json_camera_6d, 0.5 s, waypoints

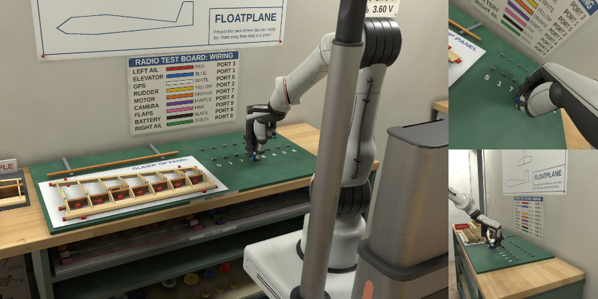R 108 13 1542, -4 91 41, -36 -40 84, 9, tips 21 52 177, 34 81 178, 9 83 178, -14 59 83, -31 57 76. Camera 669, 4 -92 -40
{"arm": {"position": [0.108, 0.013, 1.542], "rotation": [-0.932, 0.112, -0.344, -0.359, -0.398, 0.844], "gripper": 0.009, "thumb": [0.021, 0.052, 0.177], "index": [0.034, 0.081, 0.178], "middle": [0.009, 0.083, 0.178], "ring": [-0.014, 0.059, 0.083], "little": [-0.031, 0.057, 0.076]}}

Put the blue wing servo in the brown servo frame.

{"arm": {"position": [0.060, -0.023, 1.494], "rotation": [-0.933, 0.105, -0.345, -0.358, -0.399, 0.844], "gripper": 0.000, "thumb": [0.022, 0.056, 0.175], "index": [0.033, 0.079, 0.177], "middle": [0.009, 0.080, 0.177], "ring": [-0.015, 0.060, 0.083], "little": [-0.031, 0.057, 0.075]}}
